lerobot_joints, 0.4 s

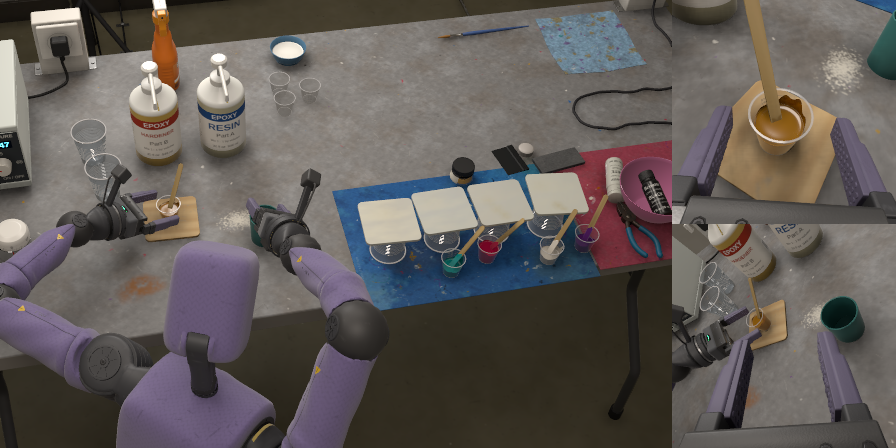R joints 163 6 -131 102 15 -6 -16, 441 137 969, 55 74 -39, 61 -67 -42, 44. L joints 130 100 -124 96 -31 24 -70, 446 381 807, 89 -33 -31, -34 -94 1, 68. Torso joints 143. Camera -482 -516 2250, 57 32 -76, 54 -84 4
{"right_j1.pos": 162.8, "right_j2.pos": 5.8, "right_j3.pos": -130.7, "right_j4.pos": 102.4, "right_j5.pos": 15.3, "right_j6.pos": -5.7, "right_j7.pos": -16.4, "right_grip.pos": 65, "left_j1.pos": 129.9, "left_j2.pos": 100.3, "left_j3.pos": -124.4, "left_j4.pos": 95.9, "left_j5.pos": -31.0, "left_j6.pos": 24.1, "left_j7.pos": -69.5, "left_grip.pos": 99, "t1.pos": 142.8}

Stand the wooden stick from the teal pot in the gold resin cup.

{"right_j1.pos": 162.7, "right_j2.pos": 5.8, "right_j3.pos": -130.7, "right_j4.pos": 102.3, "right_j5.pos": 15.2, "right_j6.pos": -5.6, "right_j7.pos": -16.4, "right_grip.pos": 65, "left_j1.pos": 122.2, "left_j2.pos": 112.5, "left_j3.pos": -103.2, "left_j4.pos": 102.0, "left_j5.pos": -44.3, "left_j6.pos": 37.5, "left_j7.pos": -55.1, "left_grip.pos": 99, "t1.pos": 142.8}
